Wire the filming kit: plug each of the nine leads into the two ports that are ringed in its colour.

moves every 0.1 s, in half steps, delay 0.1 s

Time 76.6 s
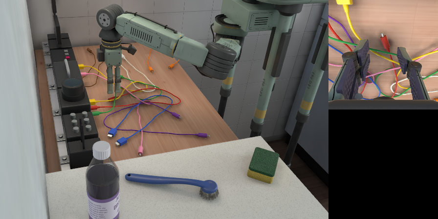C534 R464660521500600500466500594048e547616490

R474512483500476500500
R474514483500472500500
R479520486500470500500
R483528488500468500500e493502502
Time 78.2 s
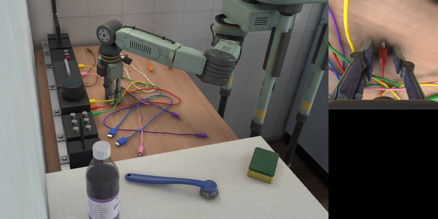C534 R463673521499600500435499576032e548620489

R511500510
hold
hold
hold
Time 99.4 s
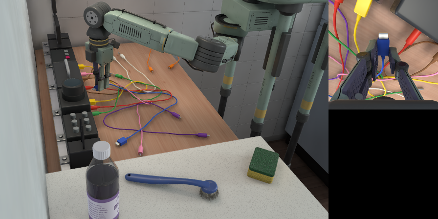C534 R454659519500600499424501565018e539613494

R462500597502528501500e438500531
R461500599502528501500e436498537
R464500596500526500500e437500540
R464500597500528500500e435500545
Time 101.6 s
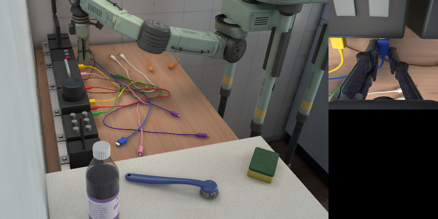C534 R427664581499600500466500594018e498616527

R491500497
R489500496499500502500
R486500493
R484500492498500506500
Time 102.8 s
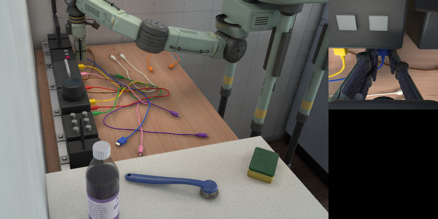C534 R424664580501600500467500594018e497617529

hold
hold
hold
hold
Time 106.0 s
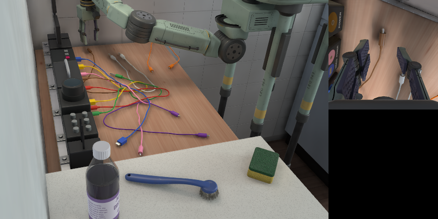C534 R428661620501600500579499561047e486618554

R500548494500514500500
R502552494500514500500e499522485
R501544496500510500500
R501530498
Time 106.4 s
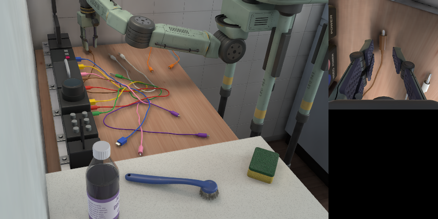C534 R428669619500600500585499553031e486623551

R500514500
hold
hold
R500500500500500500469
hold
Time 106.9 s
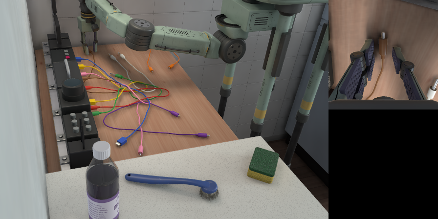C534 R428673618500600500585499552031e486625550

hold
hold
hold
hold
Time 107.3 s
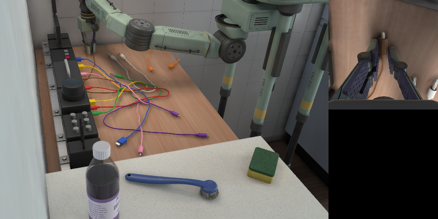C534 R428673618500600500586499552014e486625550

hold
hold
hold
hold
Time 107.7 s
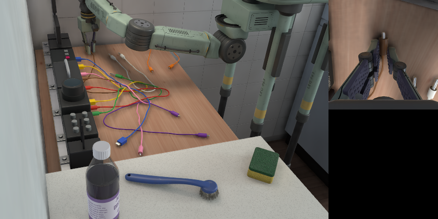C534 R428673618500600500586499552013e486625550

hold
hold
R499484502
R499468502499496502500
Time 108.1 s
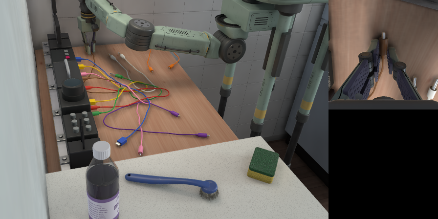C534 R428673618501600500585499552012e486625550

R499462502499476502500
R497468501498454499500e503476510
R497474503498438499500e502478511
R496478505500432500500e503480510
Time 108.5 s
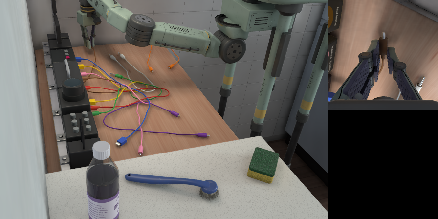C534 R427667619500600500575500566012e486621552

R495480507500428500500
R493484508500428500500
R490490511500428500500
R486494514500426500500e499490521
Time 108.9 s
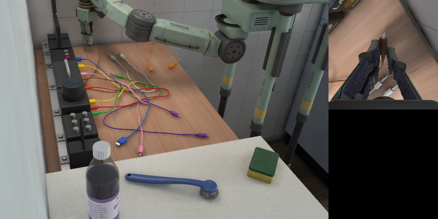C534 R426662620500600500527500596012e486618554

R485500514500428500500e498490523
R481502510499432502500e499492521
R471506503499446502500
R464508494500464500500
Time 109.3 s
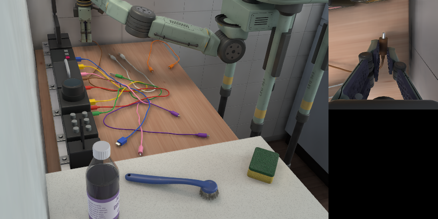C534 R422662623500600499477501597012e485616559

R463510491502480501500
R469508491
R483504494
hold
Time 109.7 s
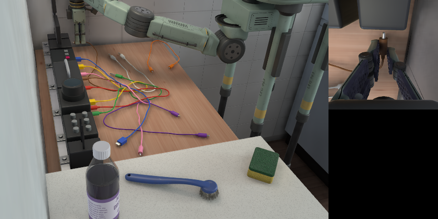C534 R415664621500600500465500594012e484618564

hold
R498498499
R495498496
R493498495
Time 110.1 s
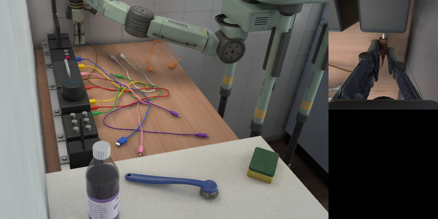C534 R415664621500600500465500594012e484618564

R491498495498500499500
R489500496
R490500499
R491500497
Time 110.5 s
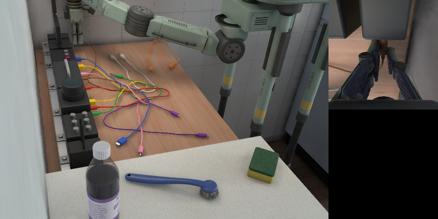C534 R413663620500600499466501594012e484618566

R489500496
R486500493
R482498491500500506500
R484498492
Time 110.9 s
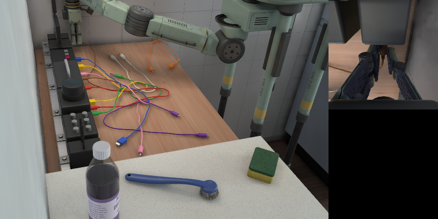C534 R412664620501600500466501594012e484619568

R482498490498500506500
R482496490498500506500
R479496486497500508500
R476496485
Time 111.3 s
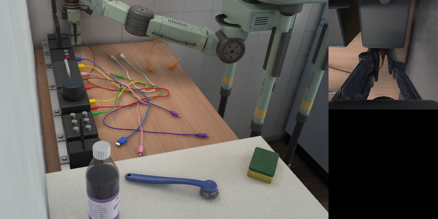C534 R411664619501600500466501594012e484619569

R472496484497498509500
R467496480
R465496479
R498502499500500500500
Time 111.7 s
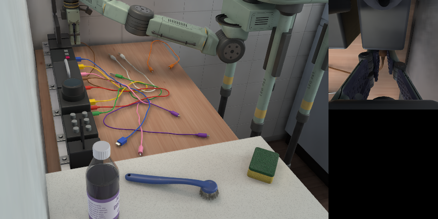C534 R410664619501600499466501594012e484619570

hold
hold
hold
hold
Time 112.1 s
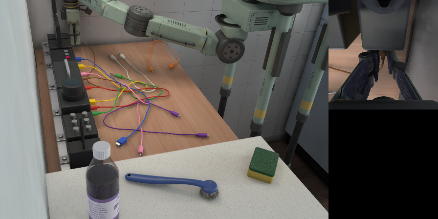C534 R410664619501600499466501594012e483619570

hold
R499502497
hold
R501502498
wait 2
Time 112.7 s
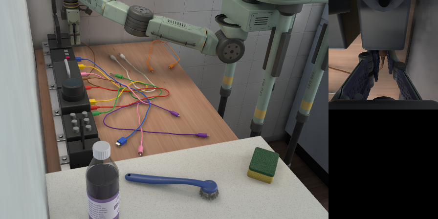C534 R410664619501600499466501594012e484619570

R500502500500500500510
R503500499502500501535
R510488495
R522472486
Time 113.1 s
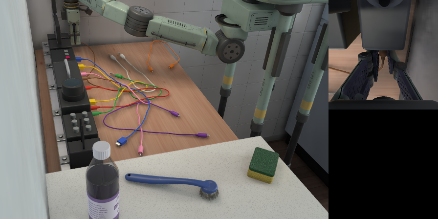C534 R411664619500600499466501594016e484619569

R541470461e514476429
R557478435e524478394
R563490416501498498500e533488382
R563496410501496498500e539494384
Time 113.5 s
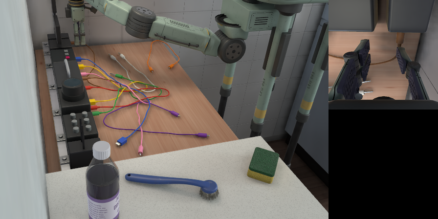C534 R418659611500600500466500594048e487615555

R557500403501494498500e544496393
R552500400501492498500e550498399
R545502395501490498500e554500407
R542502394501490498500e555502415
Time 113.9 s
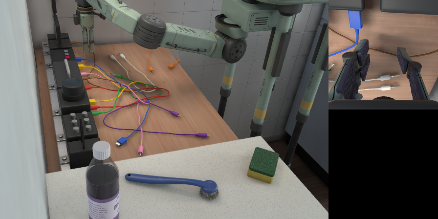C534 R429659594500600500463500593048e496614531

R540502398499490497500e556504424
R541502396499490497500e561502428
R540500398501490498500e564502433
R541502396501490498500e567506437
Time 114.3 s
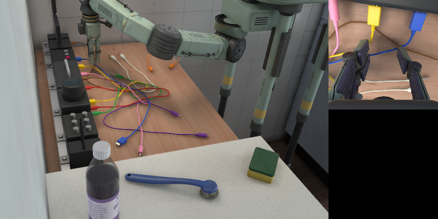C534 R439659569500600500456500590047e509615514

R541502396498490499500e570510440
R540502393498490499500e570508446
R540502398501490498500e570508452
R541502396501490498500e570504459
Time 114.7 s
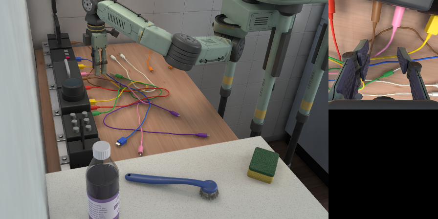C534 R448659547500600500449500586047e524616501

R541500396498490499500
R541500396498490499500
R540502398500490500500e567502473
R538504397500490500500e570478482
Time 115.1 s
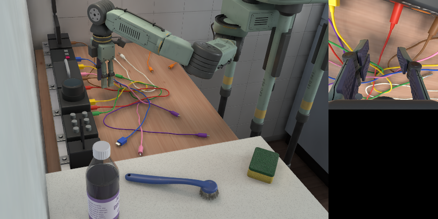C534 R457659525500600500443500582047e539618492

R539502395498490499500e566474487
R540500398498490499500e555492488
R540500398500490500500e551506486
R541502396500490500500e546508489
